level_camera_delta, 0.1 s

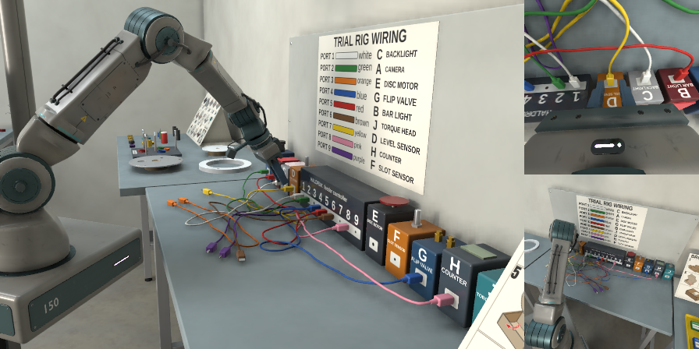R 56 320 1250, 47 87 18, -34 -1 94, 27. Base. Camera 1237, 0 24 97, 100 0 0

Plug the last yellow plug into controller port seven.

R479488503500484500503 B500500500
